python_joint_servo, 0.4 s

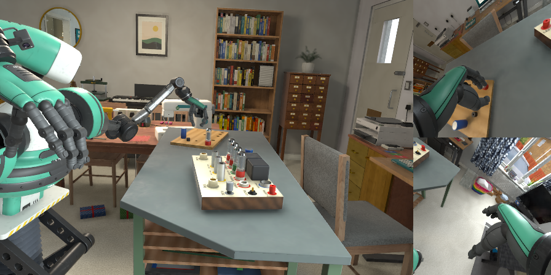R joints 137 92 -72 128 -79 103 -143, 343 -328 286, 1 0 -100, 100 0 1, 96, tips 15 -12 123, 21 106 124, 4 106 125, -13 107 122, -28 104 102. L joints 26 65 43 74 49 -94 -13, 395 717 135, 1 -2 -100, -91 -42 0, 25, tips 15 -27 125, 24 -66 125, 6 -67 126, -10 -40 66, -21 -39 60. Torso joints 199. Base. Camera 643 -729 433, -13 96 -24, 99 15 5
right.servo_j([2.383, 1.598, -1.253, 2.233, -1.385, 1.803, -2.487])
right.gripper.move(0.096)
right.move_thumb(0.015, -0.012, 0.123)
right.move_index(0.021, 0.106, 0.124)
right.move_middle(0.004, 0.106, 0.125)
right.move_ring(-0.013, 0.107, 0.122)
right.move_little(-0.028, 0.104, 0.102)
left.servo_j([0.448, 1.137, 0.742, 1.289, 0.861, -1.648, -0.229])
left.gripper.move(0.025)
left.move_thumb(0.015, -0.027, 0.125)
left.move_index(0.024, -0.066, 0.125)
left.move_middle(0.006, -0.067, 0.126)
left.move_ring(-0.010, -0.040, 0.066)
left.move_little(-0.021, -0.039, 0.060)
torso.move(0.199)
base.move(0.000, 0.000, 0.000)

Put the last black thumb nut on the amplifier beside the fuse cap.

left.servo_j([0.445, 1.208, 0.813, 0.977, 0.827, -1.524, -0.434])
left.move_thumb(0.016, -0.027, 0.124)
left.move_middle(0.007, -0.066, 0.125)
